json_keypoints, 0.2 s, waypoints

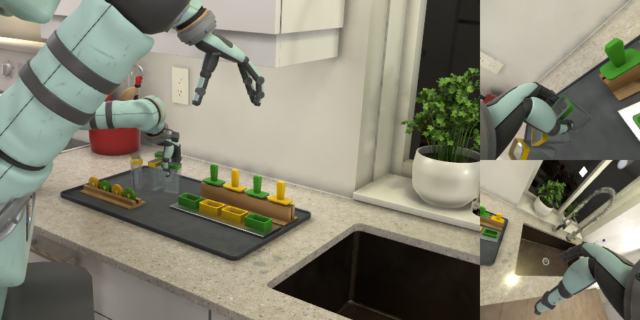R 405 14 372, 0 0 -100, 100 0 0, 81, tips 13 -10 103, 18 89 104, 3 90 105. L 393 573 67, 0 0 -100, -59 -81 0, 22, tips 13 -21 105, 18 -56 105, 4 -56 105. Base. Camera 174 -921 563, 25 92 -29, 97 -26 2
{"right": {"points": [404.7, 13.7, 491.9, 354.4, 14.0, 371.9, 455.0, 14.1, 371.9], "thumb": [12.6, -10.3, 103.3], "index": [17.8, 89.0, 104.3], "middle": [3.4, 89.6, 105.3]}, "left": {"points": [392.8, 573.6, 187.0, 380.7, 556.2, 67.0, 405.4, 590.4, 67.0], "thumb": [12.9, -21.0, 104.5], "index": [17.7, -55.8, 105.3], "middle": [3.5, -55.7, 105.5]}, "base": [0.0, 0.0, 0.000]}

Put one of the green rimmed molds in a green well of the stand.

{"right": {"points": [405.0, 13.9, 491.8, 354.5, 14.2, 371.9, 455.1, 14.2, 371.8]}, "left": {"points": [392.8, 573.7, 186.6, 385.4, 562.8, 66.7, 400.8, 584.0, 66.6], "thumb": [13.9, -35.0, 101.5], "index": [17.8, -48.8, 103.3], "middle": [3.5, -50.7, 103.5]}, "base": [0.2, -0.1, 0.000]}
